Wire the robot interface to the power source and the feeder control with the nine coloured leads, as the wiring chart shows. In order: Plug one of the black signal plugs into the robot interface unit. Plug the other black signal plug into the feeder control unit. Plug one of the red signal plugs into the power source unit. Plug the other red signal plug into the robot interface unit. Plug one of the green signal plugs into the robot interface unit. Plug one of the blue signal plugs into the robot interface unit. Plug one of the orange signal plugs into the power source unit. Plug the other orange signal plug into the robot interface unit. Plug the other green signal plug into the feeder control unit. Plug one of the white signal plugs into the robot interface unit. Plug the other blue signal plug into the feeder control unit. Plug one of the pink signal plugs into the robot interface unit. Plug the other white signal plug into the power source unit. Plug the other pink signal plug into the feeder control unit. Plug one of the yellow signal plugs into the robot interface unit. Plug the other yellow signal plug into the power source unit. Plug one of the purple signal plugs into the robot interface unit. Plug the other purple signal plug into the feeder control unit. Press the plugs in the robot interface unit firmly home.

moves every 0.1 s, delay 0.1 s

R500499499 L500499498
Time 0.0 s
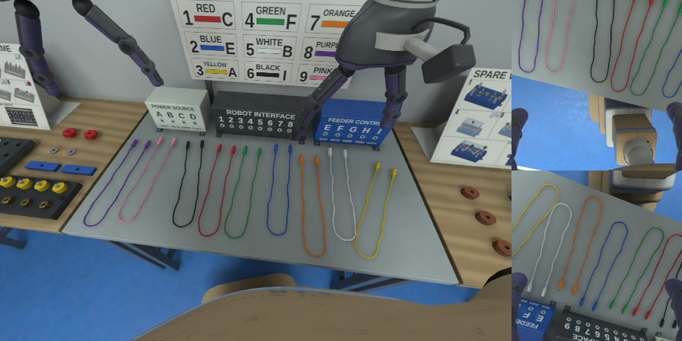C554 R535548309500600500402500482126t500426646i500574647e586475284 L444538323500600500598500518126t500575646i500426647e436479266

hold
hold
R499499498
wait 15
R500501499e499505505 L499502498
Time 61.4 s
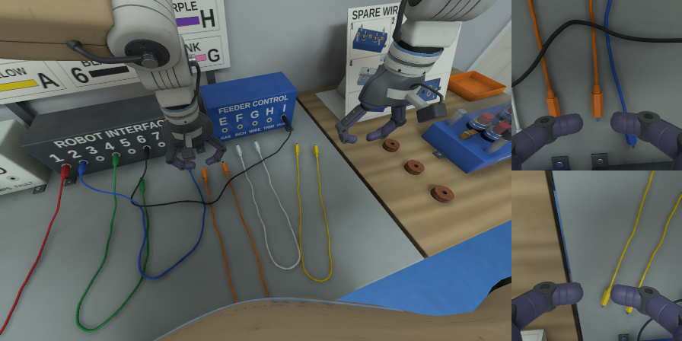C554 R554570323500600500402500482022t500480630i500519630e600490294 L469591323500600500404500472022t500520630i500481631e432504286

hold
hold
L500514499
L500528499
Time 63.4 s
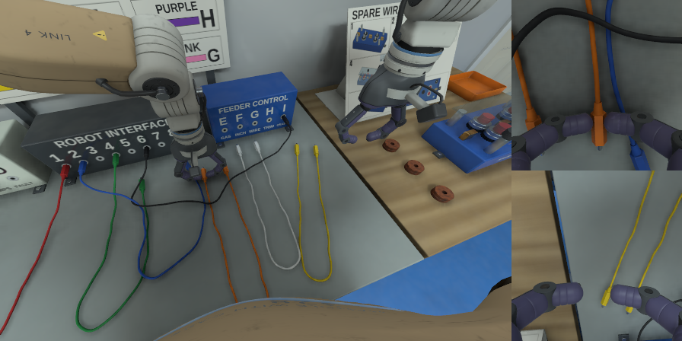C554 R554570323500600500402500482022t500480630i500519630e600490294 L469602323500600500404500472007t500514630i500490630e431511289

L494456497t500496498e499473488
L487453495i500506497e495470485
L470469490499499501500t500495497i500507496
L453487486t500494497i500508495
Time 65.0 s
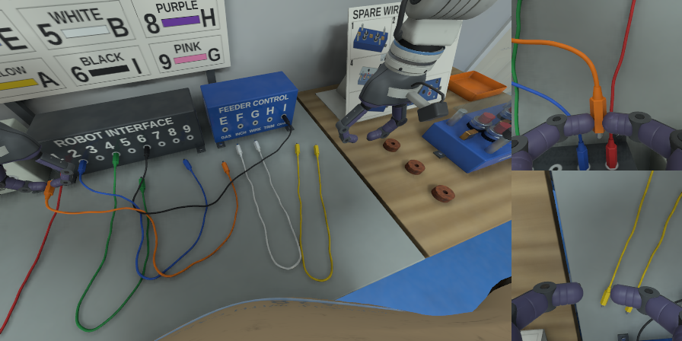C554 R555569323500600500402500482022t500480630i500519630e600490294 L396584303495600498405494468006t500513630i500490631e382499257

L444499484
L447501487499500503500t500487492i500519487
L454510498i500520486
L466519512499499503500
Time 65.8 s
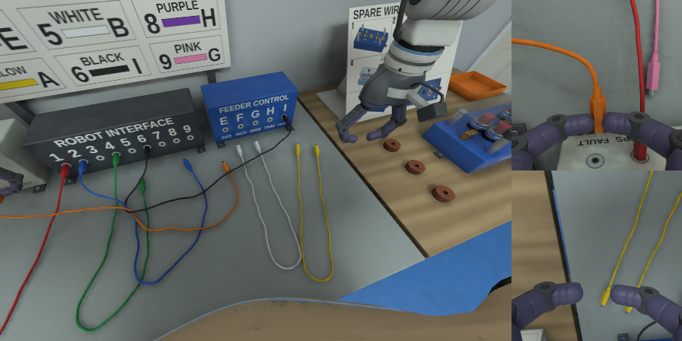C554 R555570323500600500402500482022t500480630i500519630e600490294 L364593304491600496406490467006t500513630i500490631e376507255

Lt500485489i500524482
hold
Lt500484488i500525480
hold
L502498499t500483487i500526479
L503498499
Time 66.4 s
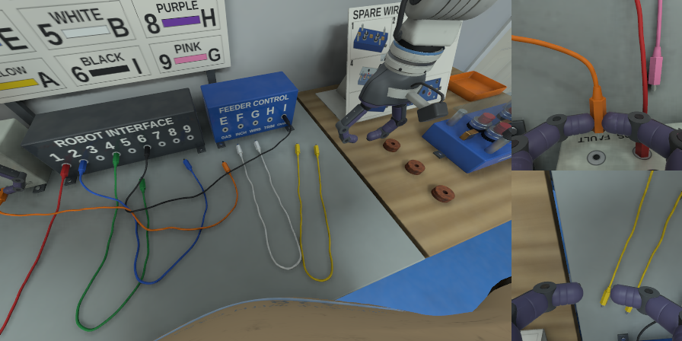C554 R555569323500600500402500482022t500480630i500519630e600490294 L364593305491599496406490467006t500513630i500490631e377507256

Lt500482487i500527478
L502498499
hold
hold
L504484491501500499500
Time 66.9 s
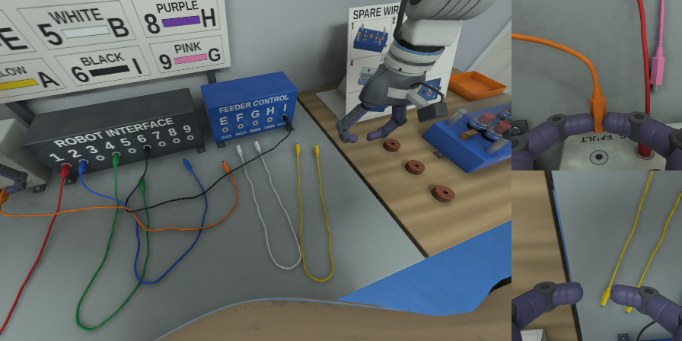C554 R555569323500600500402500482022t500480630i500519630e600490294 L365593305491599496406490467006t500512630i500490631e377507256

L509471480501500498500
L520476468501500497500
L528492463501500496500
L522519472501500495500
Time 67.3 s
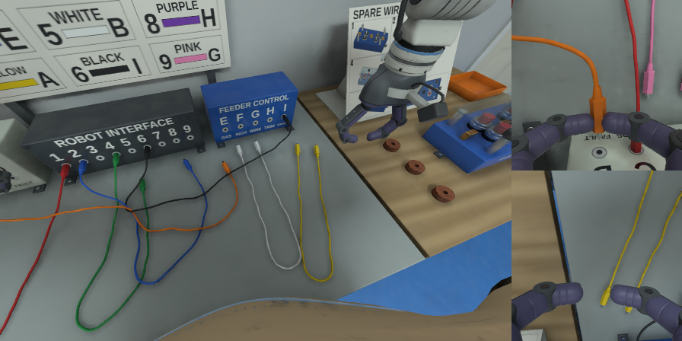C554 R555569323500600500402500482022t500480630i500519630e600490294 L369586298493600498406493467005t500512630i500490631e373504247

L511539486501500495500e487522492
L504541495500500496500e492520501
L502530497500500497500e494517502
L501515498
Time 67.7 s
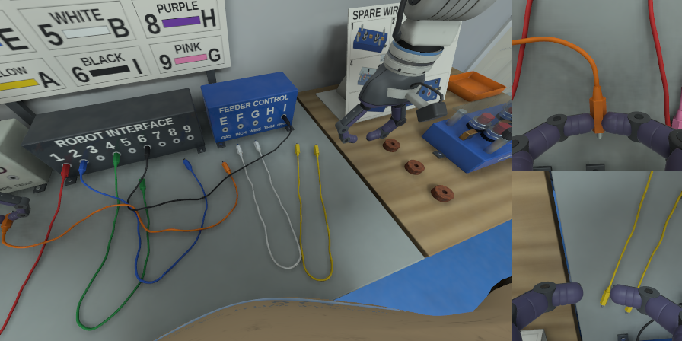C554 R555570323500600500402500482022t500480630i500519630e600490294 L375598291499600499406499467005t500512630i500490631e368511241

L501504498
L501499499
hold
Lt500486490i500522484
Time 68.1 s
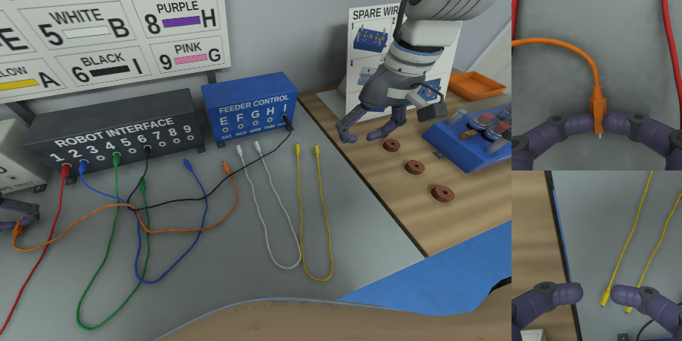C554 R555570323500600500402500482022t500480630i500519630e600490294 L375602291500600499406500467005t500512630i500490631e367514241

Lt500495497i500508496
Lt500501500i500499500
Lt500503500i500497500
Lt500505500i500495500
Lt500508500i500490500
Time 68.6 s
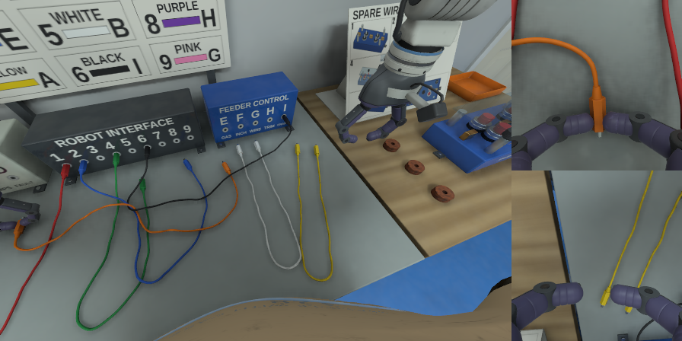C554 R555570323500600500402500482022t500480630i500519630e600490294 L375602291500600500406500467008t500514631i500489631e367514241

Lt500505500i500493500
Lt500502499
hold
hold
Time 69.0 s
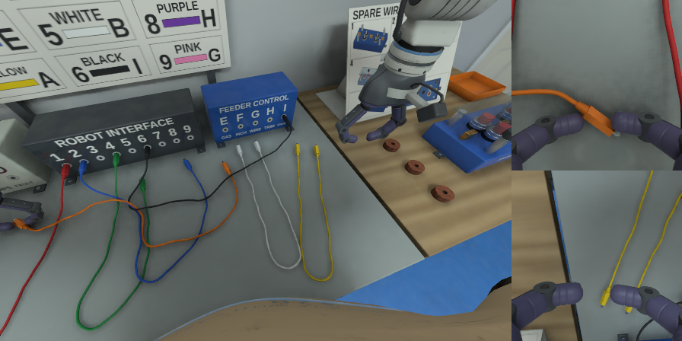C554 R555570323500600500402500482022t500480630i500519630e600490294 L375602291500600500406500467022t500520630i500481631e367514241

hold
hold
hold
hold
L501496499
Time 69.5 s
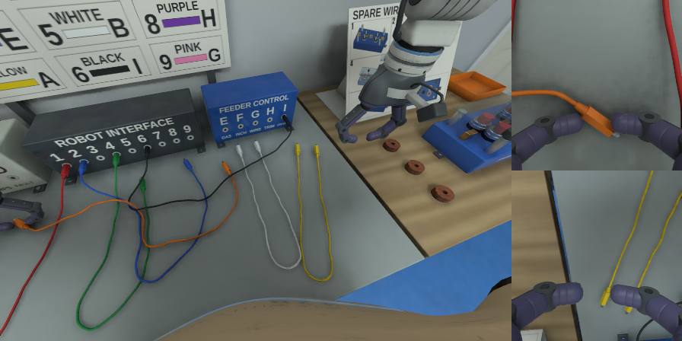C554 R555570323500600500402500482022t500480630i500519630e600490294 L375602291500600500406500467023t500520630i500481631e367514241

L501487499
L501477499
L501471499
L501472500
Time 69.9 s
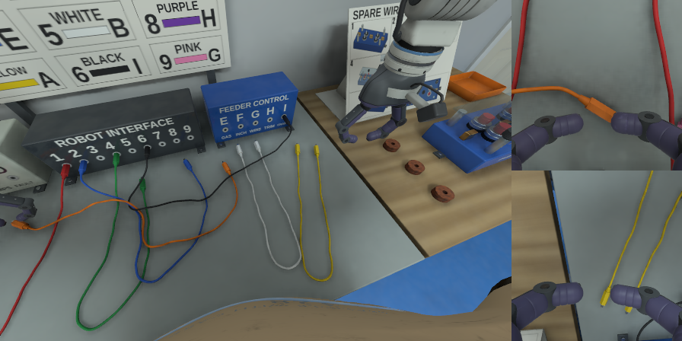C554 R555570323500600500402500482022t500480630i500519630e600490294 L375596291500600500406500467022t500520630i500481631e367513240

L501482499500500500500
hold
hold
hold
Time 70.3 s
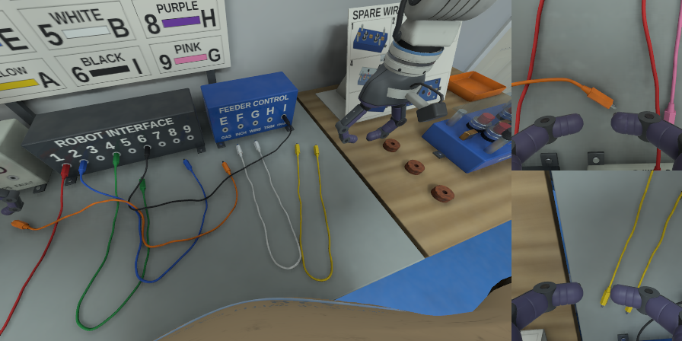C554 R555570323500600500402500482022t500480630i500519630e600490294 L375591291500600500406500467022t500520630i500481631e368510239

hold
L506487502500494500500
L512476505500488500500
L524479509500485500500
L534490514500484500500e514487521
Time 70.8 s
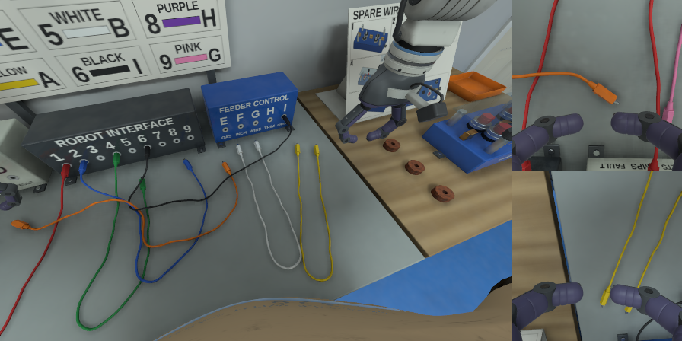C554 R555570323500600500402500482022t500480630i500519630e600490294 L377586292500600500409500459022t500520630i500481631e369508240

L538497517500483500500
L540499518500482500500
L540499517500483499500
L540499517500483499500
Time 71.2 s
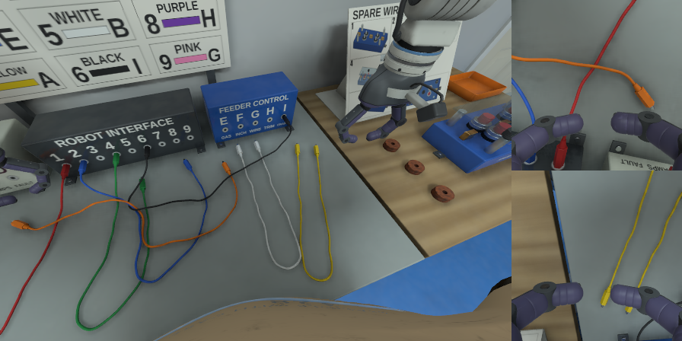C554 R555570323500600500402500482022t500480630i500519630e600490294 L391584299499600500421500438022t500520630i500481631e375503249

L539498517500483499500
L539498517501482500500e525491526
L538499517501482500500e528488523
L538499516500483499500
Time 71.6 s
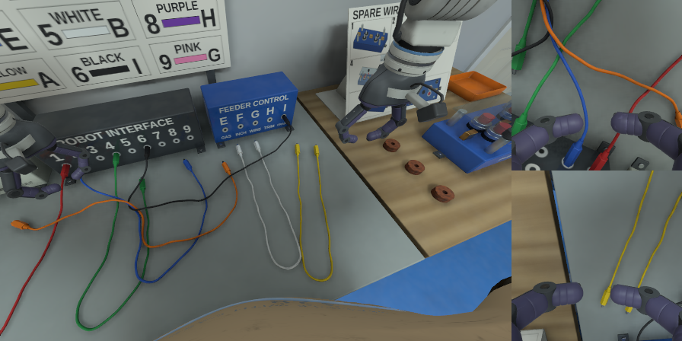C554 R555570323500600500402500482022t500480630i500519630e600490294 L408584307500600500439499421022t500520630i500481631e383501260

L537499516500486499500
L531498514501491499500
L519498508501495499500
hold
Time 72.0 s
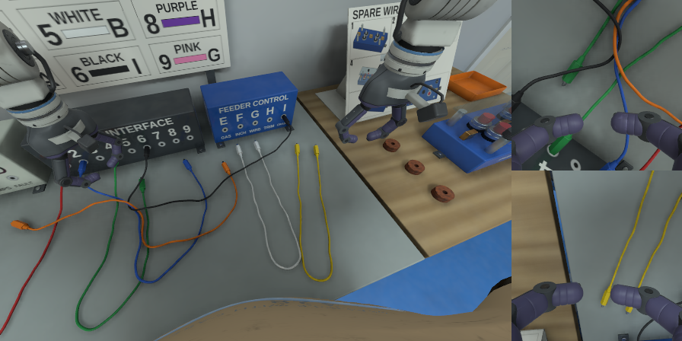C554 R555570323500600500402500482022t500480630i500519630e600490294 L423584314500600499456499410022t500520630i500481631e394499270

hold
hold
hold
hold
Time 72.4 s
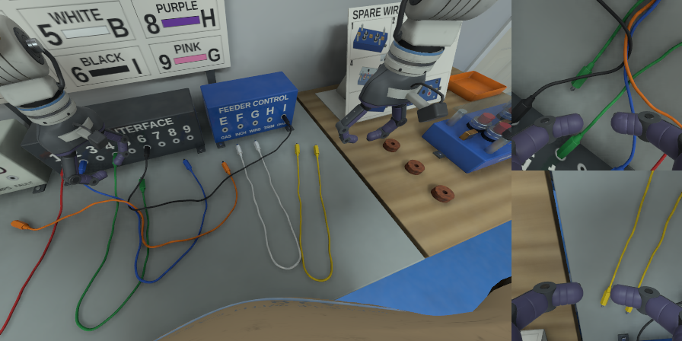C554 R555570323500600500402500482022t500480630i500519630e600490294 L424584314501600500458500409022t500520630i500481631e395499270

L499499498
hold
hold
L499499499
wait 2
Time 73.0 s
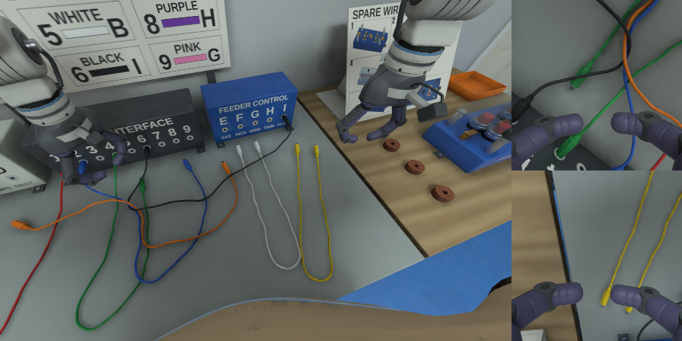C554 R555570323500600500402500482022t500480630i500519630e600490294 L424584314501600500458500409022t500520630i500481631e394499270

B500508505
B499523514
L497500498500500500500 B498538523
B497550530
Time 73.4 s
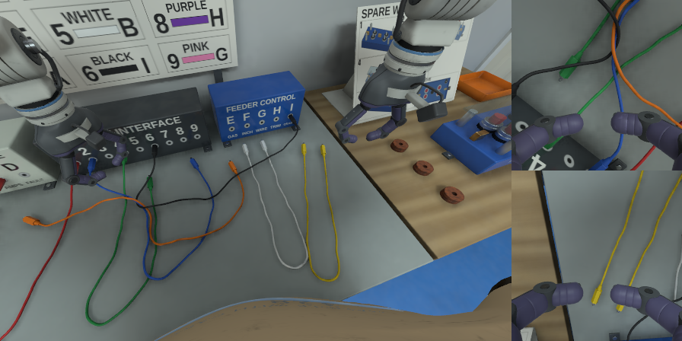C554 R554570323500600500402500482022t500480630i500519630e601490293 L423584314500600500458500409022t500520630i500481631e395499271

B496556533
B496556534
B496550531
B497539524
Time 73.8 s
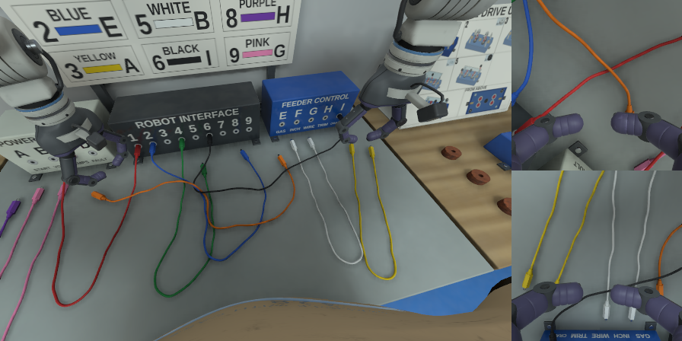C554 R555569323501600500402501482022t500480630i500519630e604490293 L424584314500600500458500409022t500520630i500481631e398499272

B499526516
hold
hold
hold
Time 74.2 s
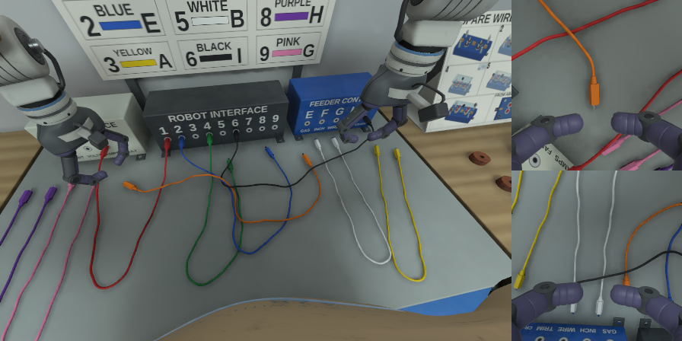C554 R555570323501600500402501482022t500480630i500519630e602490294 L425584314500600500458500409022t500520630i500481631e396499271

hold
hold
hold
hold
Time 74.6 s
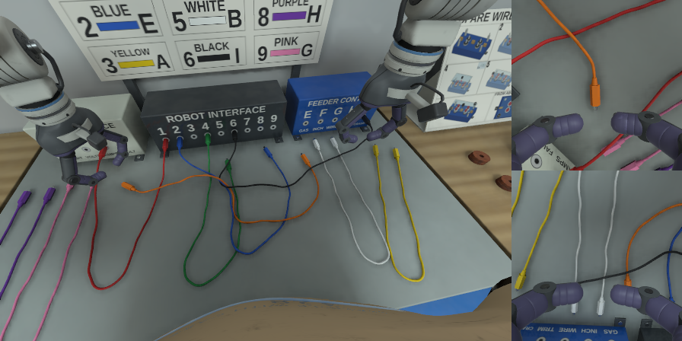C554 R555570323500600500402500482022t500480630i500519630e600490294 L424584314500600500458500409022t500520630i500481631e395499270

L502512499
L502526500
L502535500500501500500
L501536500
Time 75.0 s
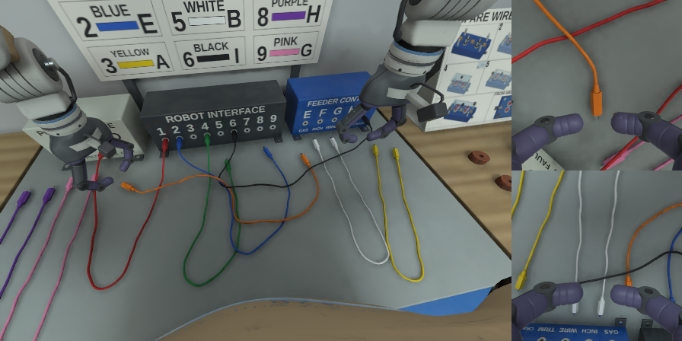C554 R555570323500600500402500482022t500480630i500519630e600490294 L424591315500600500458500409022t500520630i500481631e394502272

L501530499
L501520499501500500500
L500510498
hold
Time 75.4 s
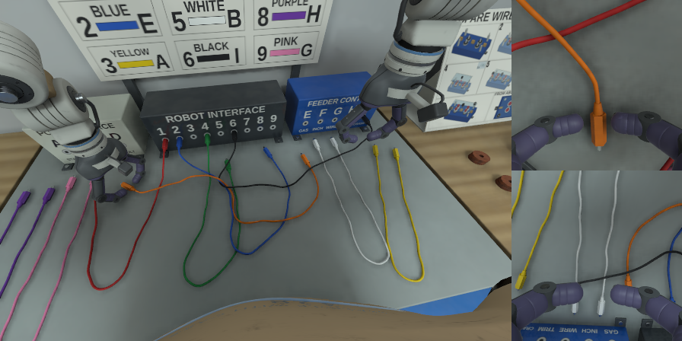C554 R555570323500600500402500482022t500480630i500519630e600490294 L425603315500600499457499410022t500520630i500481631e394510276

hold
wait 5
Lt500495500i500506499
hold
hold
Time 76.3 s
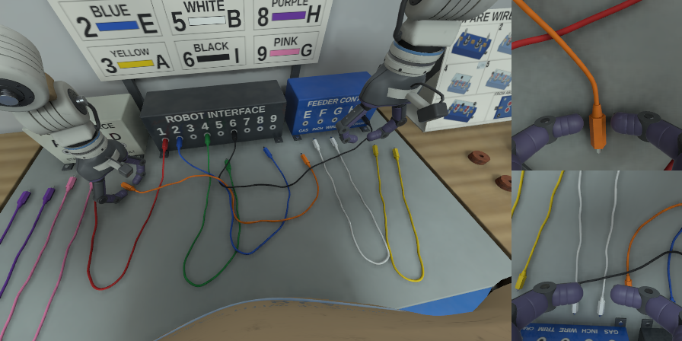C554 R555570323500600500402500482022t500480630i500519630e600490294 L425603314500600500457500410020t500519630i500482631e393511276

Lt500497500i500505500
Li500504500
Lt500497500i500505500
Lt500498498i500505497
hold
L500491498t500497498i500506497
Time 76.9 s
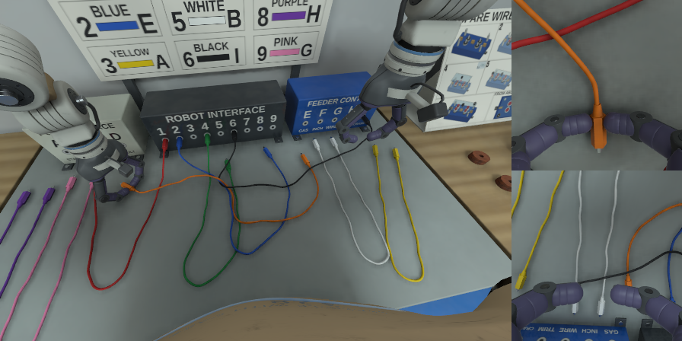C554 R555570323500600500402500482022t500480630i500519630e600490294 L425603315500600500457500410009t500514630i500489631e393511276

L500475498e503484494
L500468499500504500500t500497499
L500474499499511501500t500496499i500506498
L500481500499516502500
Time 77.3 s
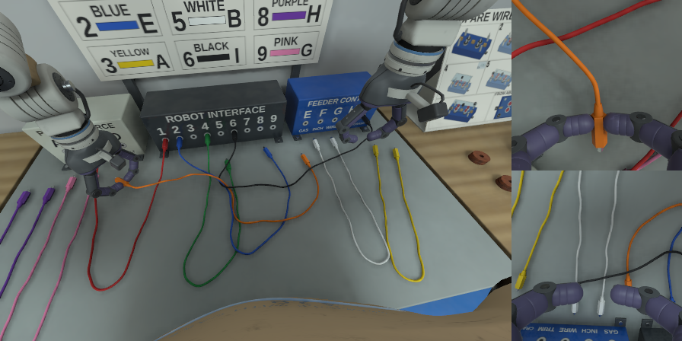C554 R555570323500600500402500482022t500480630i500519630e600490294 L425596314500600500455500411007t500514629i500490630e394505274

L499485501499518502500t500495498i500508496
L497487502499519502500t500494497i500509495
L494490504498519502500t500493496i500510494
L492494506498518502500
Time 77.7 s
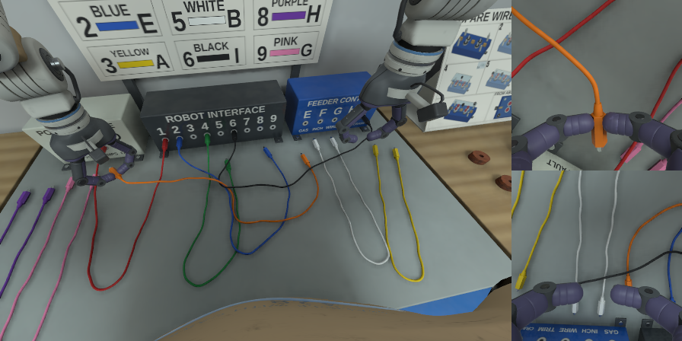C554 R555570323500600500402500482022t500480630i500519630e600490294 L424589315497600499434498425006t500513630i500490631e397501273

L491497508499518502500t500492496i500512493
L491500508499518502500
L492501509499519502500t500492495i500514492
L493503510499519502500e512499506
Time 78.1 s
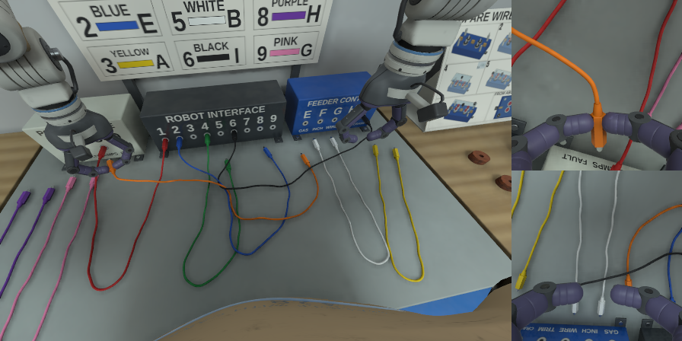C554 R555570323500600500402500482022t500480630i500519630e600490294 L420588318494600498417494445006t500513630i500490631e400500274

L494503510499519502500t500491494i500515490e511501507
L495503511499519502500e510506509
L497505511499518502500t500490494i500517489e508509509
L497507513500514501500
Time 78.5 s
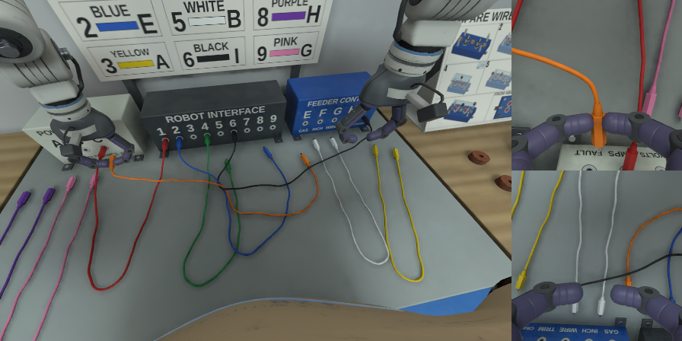C554 R555570323500600500402500482022t500480630i500519630e600490294 L418590323491600497405491469006t500513630i500490631e404500277

L497507518500508501500t500489493i500518488
L497505516t500488493i500519487
L498502509501500500500
Lt500488492i500520486
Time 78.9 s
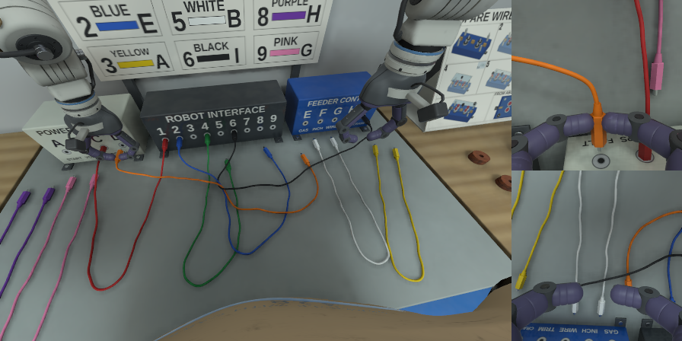C554 R555570323500600500402500482022t500480630i500519630e600490293 L416593330490599498402489483006t500512630i500490631e409504281

Lt500487491i500521485
hold
Lt500486491i500522484
L500499499t500486490i500523483
L500499501
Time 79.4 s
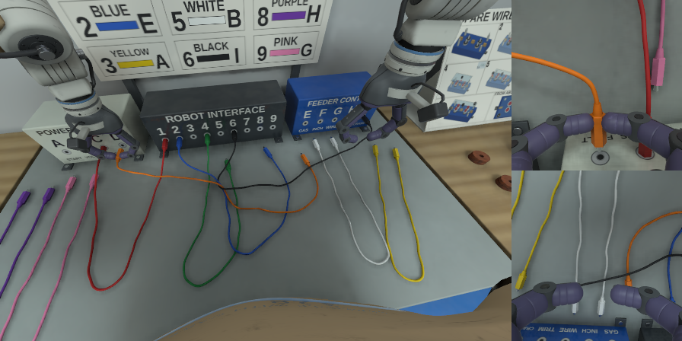C554 R555570323500600500402500482022t500480630i500519630e600490293 L416593331490599499402490482006t500512630i500490631e408504281

L499499504t500485490i500524482
L498499507
L497499509t500484489i500525480
L498499510
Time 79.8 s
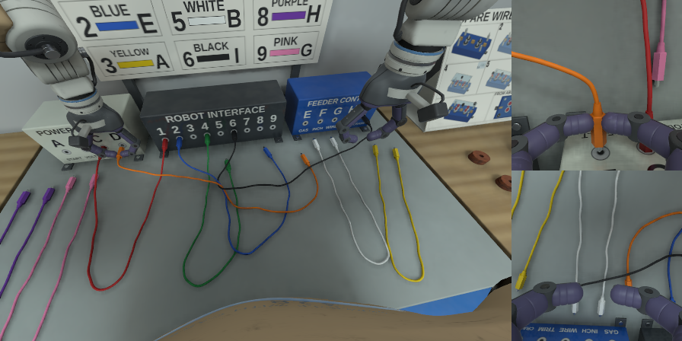C554 R555570323500600500402500482022t500480630i500519630e600490294 L416593333490599498402490482006t500512630i500490631e410505282

L498499510t500483488i500526479e510511509
L498498509
Lt500483487i500527477
hold
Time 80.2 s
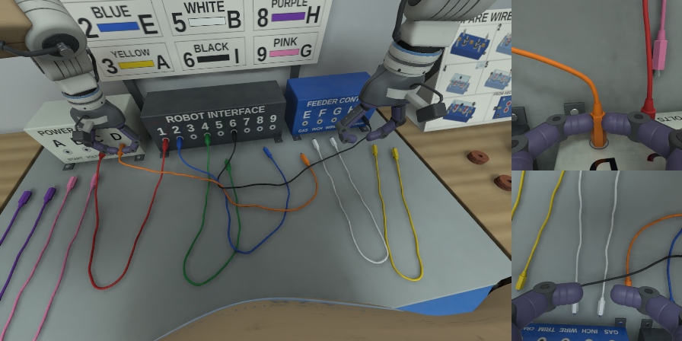C553 R554570323500600500402500482022t500480630i500519630e600490294 L415593336490599498402490482005t500512630i500490631e412508285

hold
R492507505500498500500 L500498501t500490494i500516490
R484515511500496500500 L500498499t500500501i500501500
R476522515500494500500 Lt500502500i500498500
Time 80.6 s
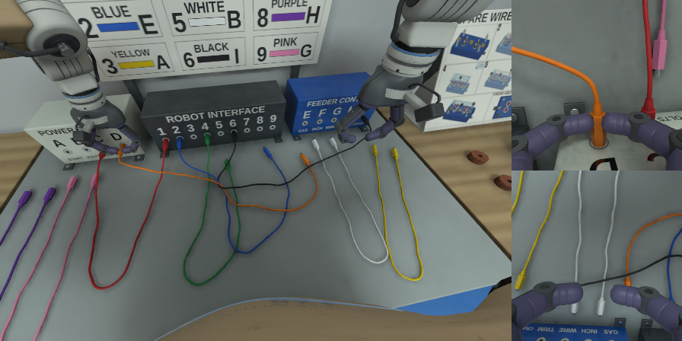C553 R553571324500600500402500481022t500480630i500519630e599490296 L415593336490599498402490482005t500512630i500490631e412508285

R474525517501493500500 L501496498t500504500i500496500
R472527518501492501500 L502485492t500509500i500490500
R474527516501492501500 L502472483t500507500
R480525512501494501500 L497469469500500498500t500503500i500495500
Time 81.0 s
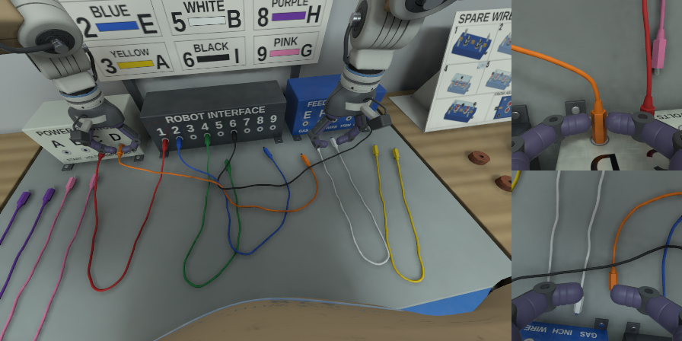C554 R543582331500600500404500471022t500480630i500519630e588495303 L416591334490599499402490482014t500517631i500486631e411506283

R486522508 L491474457500500497500
R492513503501499500500 L485479450500500496500e459483464
L483482449500500496500e464482459
R500499499 L484483448499500496500e467486457
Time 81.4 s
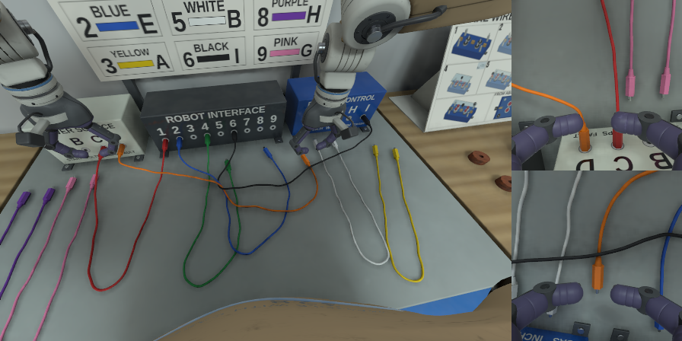C554 R537591335500600500406500466022t500480630i500519630e581501308 L413580319493600500402493482023t500520631i500481631e397497270

L485483449499500496500
L486484454499500496500
L488487463499500497500
L493493478
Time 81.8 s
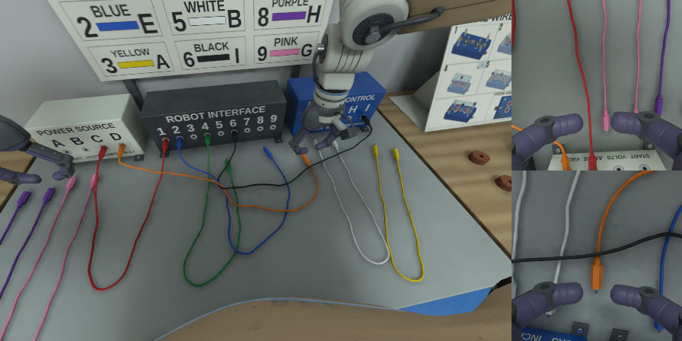C554 R537591335500600500406500466022t500480630i500519630e581501309 L406574300499600501402499482023t500520631i500481631e383493251

L498497491
hold
hold
hold
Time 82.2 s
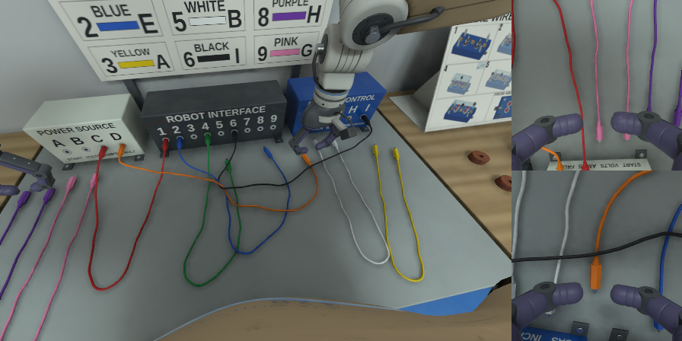C554 R537591336500600500406500466022t500480630i500519630e581501309 L404572294500600500402500482023t500520631i500481631e380494246

hold
hold
hold
R502514500
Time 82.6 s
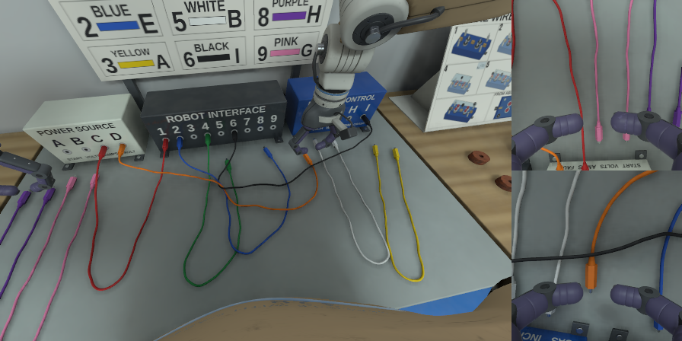C554 R537591335500600500406500466022t500480630i500519630e581501309 L404572294500600500402500482023t500520631i500481631e380494246

R503528501e497516509
R503531501e497517509
R502523500e497514507
R501513499e499509504
